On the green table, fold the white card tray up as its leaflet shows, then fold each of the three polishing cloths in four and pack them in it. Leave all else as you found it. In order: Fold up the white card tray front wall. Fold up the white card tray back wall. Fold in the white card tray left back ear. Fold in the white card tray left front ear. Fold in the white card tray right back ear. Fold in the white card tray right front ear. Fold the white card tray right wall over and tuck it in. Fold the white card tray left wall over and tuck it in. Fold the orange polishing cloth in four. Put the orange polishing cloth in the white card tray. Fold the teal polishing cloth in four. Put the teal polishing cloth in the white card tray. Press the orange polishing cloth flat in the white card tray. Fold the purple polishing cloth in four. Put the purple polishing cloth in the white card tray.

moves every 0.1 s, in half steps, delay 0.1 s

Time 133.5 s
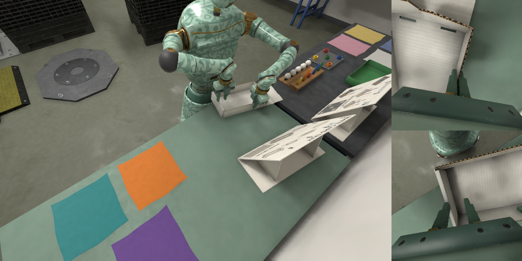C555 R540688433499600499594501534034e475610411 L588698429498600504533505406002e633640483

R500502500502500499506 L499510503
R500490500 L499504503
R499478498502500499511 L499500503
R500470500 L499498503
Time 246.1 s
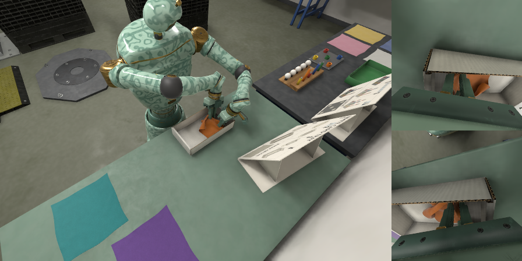C555 R525700409495594467577524559014e478619383 L536700396468595504423477441014e569663463

L500498500500500500500
hold
L498500501
hold
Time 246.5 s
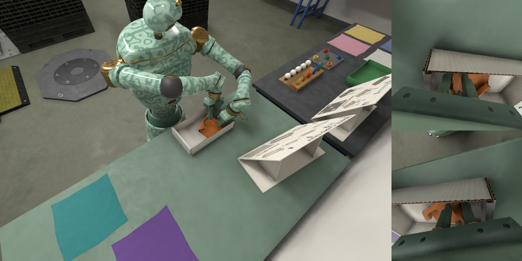C555 R525700409495594467577524559024e478619383 L536700396468595504423476441024e569663463

hold
hold
hold
R501492502499500503500 L501492502499500503500
R502486503496500505500e505506508 L502484503496500505500
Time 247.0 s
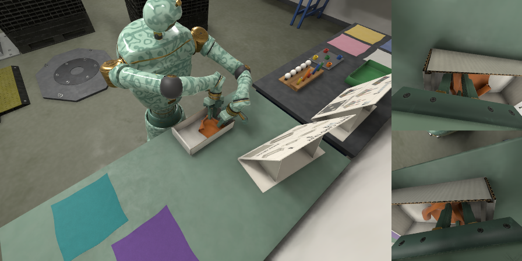C555 R525700409495594467577525559024e478619383 L536700396468595504423476441024e569663463

R506478506494500509500e507506515 L505478504494500509500
R506472506492500510500e511504521 L506472506492500510500
R506464506490500511500e511518517 L506464506490500511500
R503462505492500510500e508542505 L503460505492500510500
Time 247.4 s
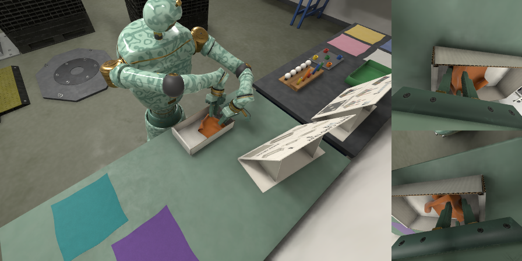C555 R526694410489592463575532557024e479620386 L537694397462592499425468442024e570662466

R503460501498500504500e500528493 L501458502499500503500
R502460499502500496500e489496483 L500458500504500495500
R496458498505500492500e487478480 L498458497506500491500
R492458498506500491505 L496458493506500491506
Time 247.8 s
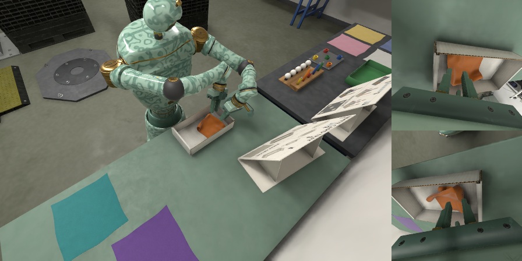C555 R527686410488592463575533557024e479624385 L537686397461592499425468442024e573657466

R486462497511500491500 L491462486507500489500
R482464495514502491506 L490464480505500485505
R477466493515502493500 L489464476504498483500
R474468493515502493505 L489466476503498482505
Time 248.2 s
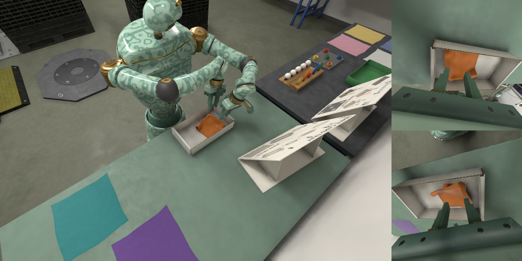C555 R524678409494595470577523559035e475619378 L536678394470595502423477441035e573648460

R474466493516502492500 L488466474503500482500
R474466493516500492505 L490468473504500483505
R474468493515500493500e463500457 L487466473504498483500
R474468493515502493504 L488466474502498485504
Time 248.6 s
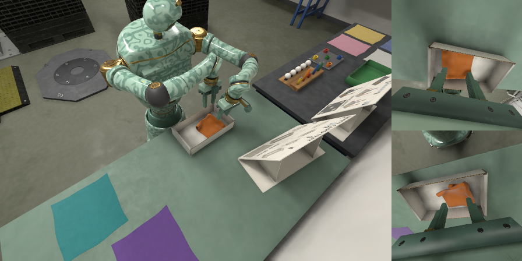C555 R519671408500598482578511561045e467616368 L534671388483598505421489440045e570638451

R478472495513502494500 L491472478503500486500
R482476497511500495500 L491476482501500487500
R486482497508500497500 L494482487501500490500
R491488496506502498500 L496486490501500494500
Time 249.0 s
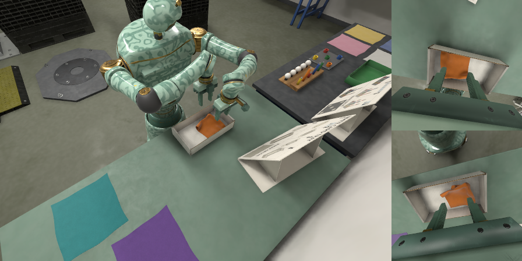C555 R514665406505599491579502561049e460616361 L532665383493600507420498439049e565630444

R496494500 L497492495501500497500
hold
R498498501
hold
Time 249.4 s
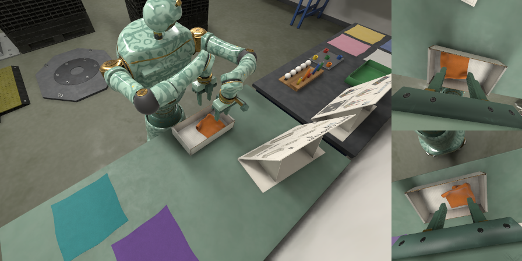C555 R513664406505600493580500561049e458615360 L532664382495600507420500439049e563627442

hold
hold
R497500499500494500500 L504498502499494498500
R492502495500490500503 L507498503499490498503
R489502493501484502500 L508496502499484498500
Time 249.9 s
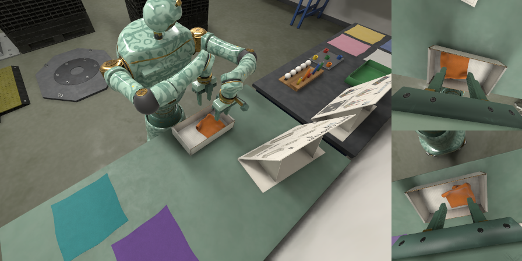C555 R513664406505600493579500562049e458616360 L532664382495600507421500438049e564627442

R485502491501480502500 L509496504499480498500
R481504488501476502500 L512494504498476497500
R479504490502474503500e485524484 L515494505498474497500
R479504490502474503500e486524485 L515496505498474497500
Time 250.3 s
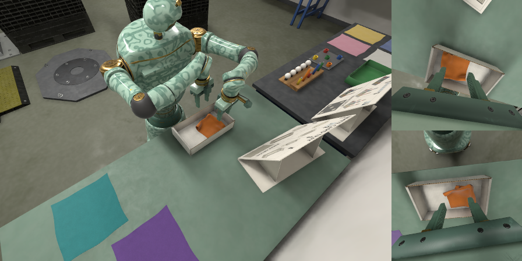C555 R510665404505600494569501572052e455618357 L534663383496600505431501427052e565626444

R480504487502474503500e483522485 L516496506498474497500
R480504487501472502500 L515494505498472497500
R478504488499472503500 L517494504498472497500
R478504488500472504500 L515496505499474498503e507500512
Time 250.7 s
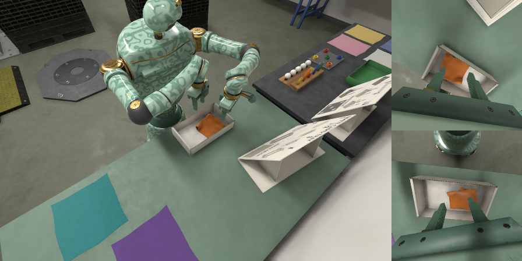C555 R506666401504600497553500585052e452623353 L538662384497600503447501415052e567623447

R480502487502474503503 L516496506499474498500
R480502487502474503500 L515496505498472497500
R478504488500474504500 L513496506498474497500
R481504488502474503500 L511496507498474497500
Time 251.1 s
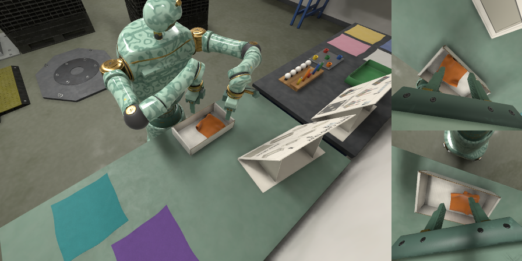C555 R501667398502600499534500594055e448626351 L541662385499600501466501406055e569622449

R483504487501472502500e485524491 L508496509499472498500
R484508486501472502500 L503498512499472498500
R486510485499474503500 L499498513500474500500
R490512485498474501500 L497498514500474500500
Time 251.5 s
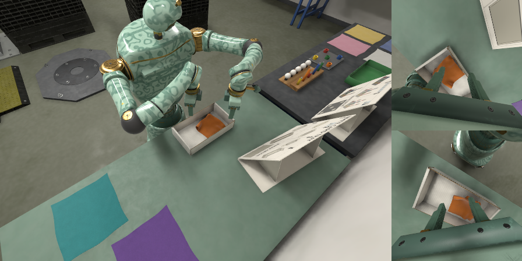C555 R497668395501600500514500599055e444631349 L543661387500600500486500401055e570620452

R494514483500472500503 L497498514500472500503
R494516483500472500500 L495498515500472500500
R495516484500474500500e487516494 L495498515500474500500
R497516483500474500500 L495498515500474500500
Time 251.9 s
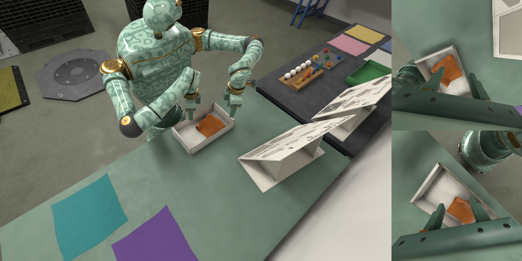C555 R496671391500600500493500600058e441636347 L543661389500600500507500400058e571617455

R497516481500472500500 L495498515500472500500
R497516483500472500500 L494500513500472500500
R495516484500474500500 L495500515500474500500
R497516483498474501500 L495498515500474500500
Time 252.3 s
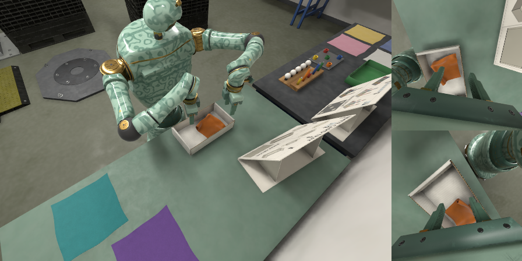C555 R495675387500600501473499596058e439641347 L542661392500600500527500404058e572615457

R497516483500472500500e486510497 L495498515500472500500
R497514483499472498500 L495498515501472502500
R495514484499474498503 L497498514500474500500
R496514486500478500500 L497500514500478500500
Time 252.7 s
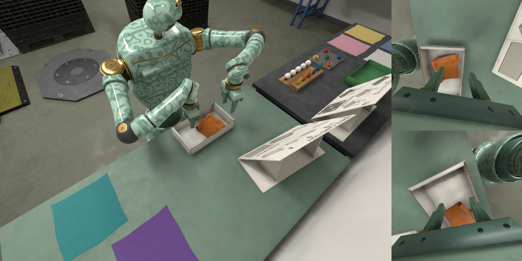C555 R495678384500600500454500589058e436644346 L541661395500600500546500411058e573612460

R497512488500480500500 L498500511500480500503
R496508490500484500500e493502497 L497498507500484500500
R498504494500490500500e495494496 L497498507500490500500
hold
